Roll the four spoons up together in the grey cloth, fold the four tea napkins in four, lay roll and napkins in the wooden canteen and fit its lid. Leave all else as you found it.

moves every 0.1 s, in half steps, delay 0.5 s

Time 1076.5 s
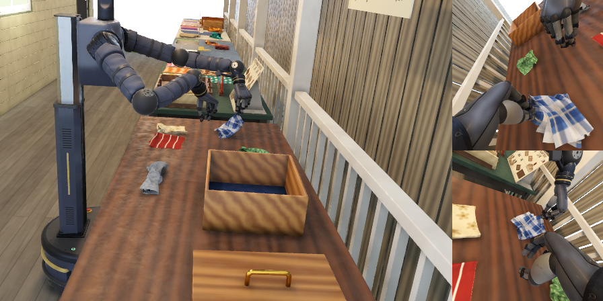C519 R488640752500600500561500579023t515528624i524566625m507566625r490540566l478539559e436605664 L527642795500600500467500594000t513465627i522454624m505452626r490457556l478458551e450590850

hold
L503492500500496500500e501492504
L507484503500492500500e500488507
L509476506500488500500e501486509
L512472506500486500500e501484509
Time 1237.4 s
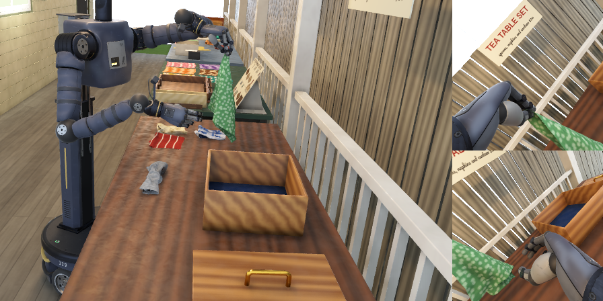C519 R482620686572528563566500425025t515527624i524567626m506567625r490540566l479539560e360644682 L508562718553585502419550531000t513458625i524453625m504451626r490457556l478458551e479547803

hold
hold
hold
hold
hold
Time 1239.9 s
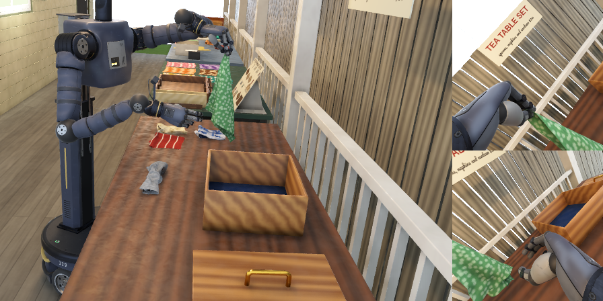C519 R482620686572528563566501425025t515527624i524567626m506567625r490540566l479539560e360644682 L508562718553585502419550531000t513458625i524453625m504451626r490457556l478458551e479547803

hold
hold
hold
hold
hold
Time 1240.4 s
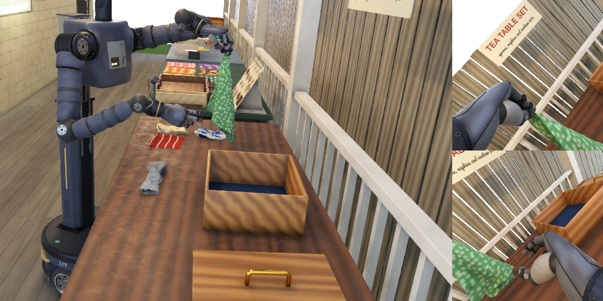C519 R482620686572528563566501425025t515527624i524567626m506567625r490540566l479539560e360644682 L508562718553585502419550531000t513458625i524453625m504451626r490457556l478458551e479547803

hold
hold
hold
hold
hold
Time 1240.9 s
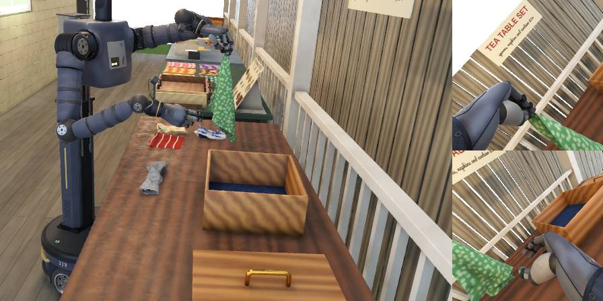C519 R482620686572528563566501425025t515527624i524567626m506567625r490540566l479539560e360644682 L508562718553585502419550531000t513458625i524453625m504451626r490457556l478458551e479547803

hold
hold
hold
hold
hold
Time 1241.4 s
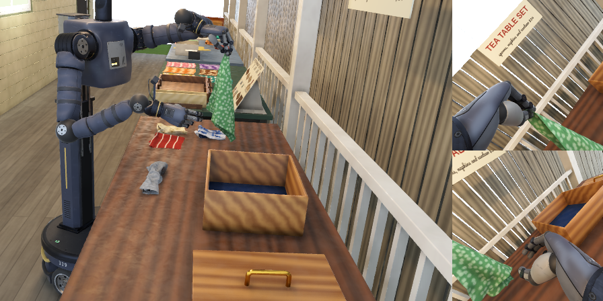C519 R482620686572528563566501425025t515527624i524567626m506567625r490540566l479539560e360644682 L508562718553585502419550531000t513458625i524453625m504451626r490457556l478458551e479547803

hold
Re496494483
Re488480452
Re484466430
Re485460427
Re488456432
Re492454437
Re495454442
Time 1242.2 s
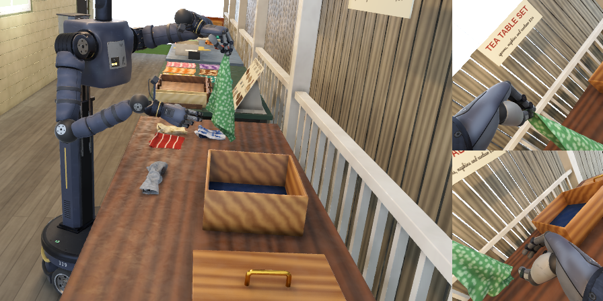C519 R482620686572528563566501425025t515527624i524567626m506567625r490540566l479539560e359643680 L508562718553585502419550531000t513458625i524453625m504451626r490457556l478458551e479547803

Re499454447
Re502454452
Re503454456
Re505454459
Re506454464
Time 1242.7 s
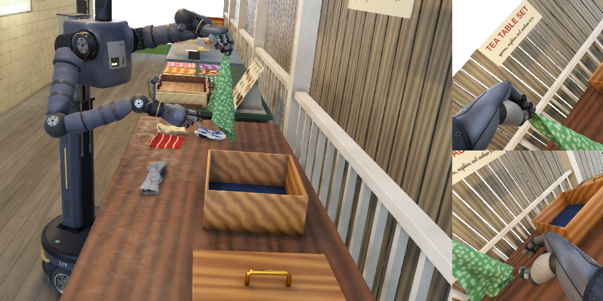C519 R482620686572528563566500424025t515527624i524567626m506567625r490540566l479539560e356632662 L508562718553585502419550531000t513458625i524453625m504451626r490457556l478458551e479547803

R500500503500502500500e506472478 L502500499500498500500
R503500508503504500500e507498500 L504500499500494500500
R505500514503508500500e510518515 L506500498500492500500
R504498519503510500500e512528523 L507498500500490500500
R505498524506512501500 L510500500500486500500
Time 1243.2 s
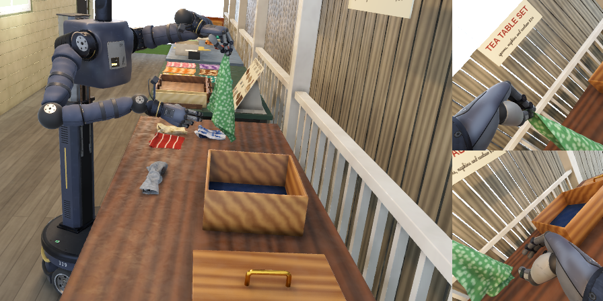C519 R482620686572528563566500424025t515527624i524567626m506567625r490540566l479539560e356620649 L508562718553585502419550531000t513458625i524453625m504451626r490457556l478458551e479547803

R506498525506516501500 L512500496500484500500
R507498527506516501500 L512500496500484500500
R509498526506516501500 L512500496500484500500
R507500527506518501500 L513500498500482500500
R508498529506518501500 L512500496500484500500
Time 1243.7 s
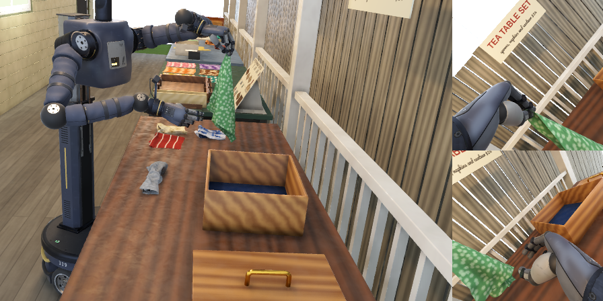C519 R483619689576527559560502420025t515527624i524567626m506567625r490540566l479539560e359620649 L509562718553585505417550525000t513458625i524453625m504451626r490457556l478458551e478547801

R508496529506516501500 L512498496502484499500
R508498529506516501500 L512498496500484497500
R507500527506518501500e528526549 L512500496499482498500
R507500527506518501500 L513500498500482500500
R508498529506516501500 L512500496500484500500
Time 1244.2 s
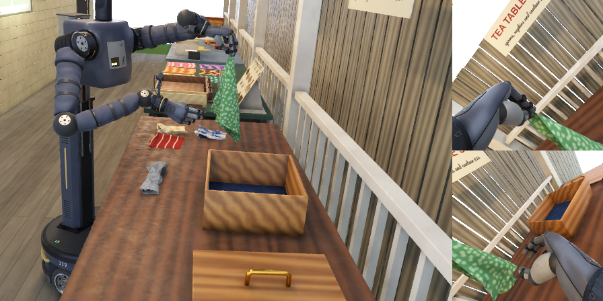C519 R485619696585525547547508412025t515527624i524567626m506567625r490540566l479539560e364631661 L513562717551585514414549512000t513458625i524453625m504452626r490457556l478458551e476546794

R508498529506516501500 L512500496500486500500
R507498524504514499500 L510500497500486500500
R505498521504512499500 L509500499500488500500
R504498517503510500500e519504523 L506500498500490500500e490492485
R504498512503508500500e519496506 L504500499500492500500e489486488
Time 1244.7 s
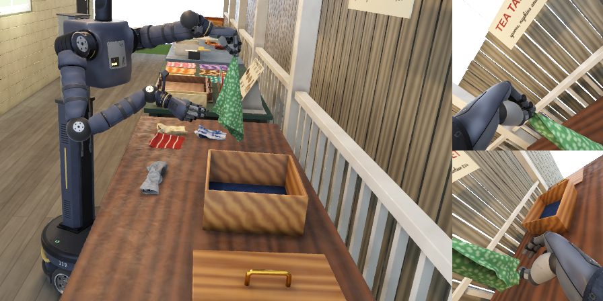C519 R488619703591523534532513406025t515527624i524567626m506567625r490540566l479539560e372639675 L516562716548585522413550498000t513458625i524453625m504452626r490457556l478458551e473546786

R502498506e512496499 L504498499
hold
hold
hold
hold
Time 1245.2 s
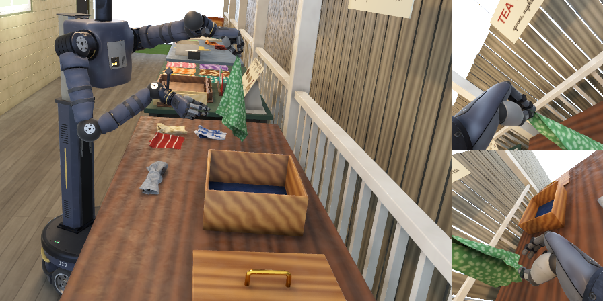C519 R490618709595522524520517404025t515527624i524567626m506567625r490540566l479539560e378643687 L519562716545585528414550487000t514458625i524453625m504452626r490457556l478458551e470545780

hold
hold
hold
hold
R503500505 L500498500
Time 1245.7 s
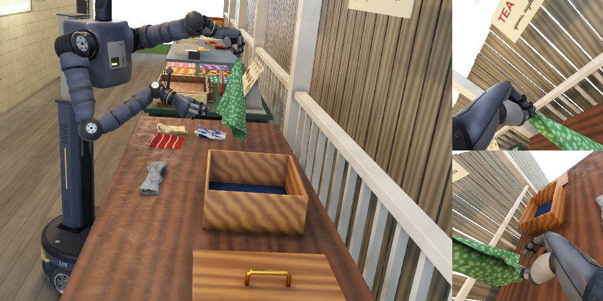C519 R490618709595522523519518403025t515527624i524567626m506567625r490540566l479539560e380642687 L519562716545585528414550487000t514458625i524453625m504452626r490457556l478458551e470544779

R509500509
R513500511
R515500514
R518502514
R519502516
R520502515
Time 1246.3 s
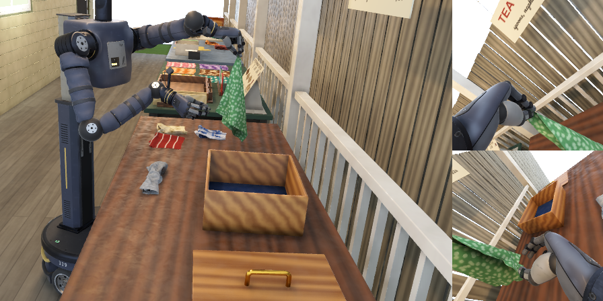C519 R490618710595522523519518403025t515527624i524567626m506567625r490540566l479539560e380642687 L519562716545585528414550487000t514458625i524453625m504452626r490457556l478458551e470544779

R523502511501500502500
R523504508e521492505
R523506505
R520504503
R516502501
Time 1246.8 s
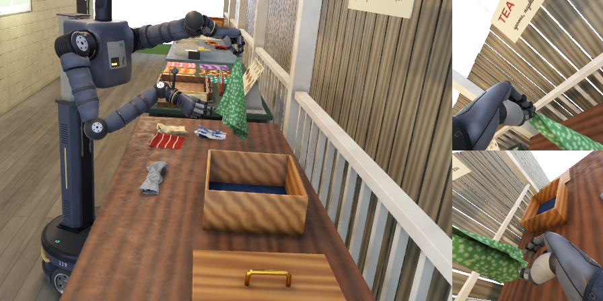C519 R495618713595522523519518403025t515527624i524567626m506567625r490540566l479539560e384642691 L519562716545585528414550487000t514458625i524453625m504452626r490457556l478458551e470544779

R511502502
R508504501
hold
hold
hold
